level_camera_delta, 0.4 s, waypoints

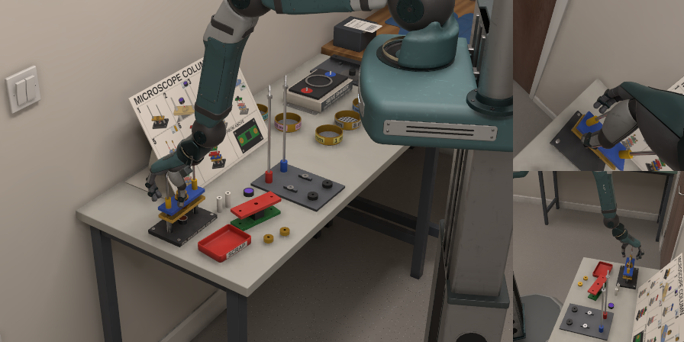R -210 1110 1665, 1 100 0, -87 1 50, 53, tips 15 13 124, 24 80 125, 6 81 125. Base. Camera 1220, 0 53 85, 100 0 0

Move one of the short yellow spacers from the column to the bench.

R501502500500500501498t500503500i500498500m500498500 B500500500
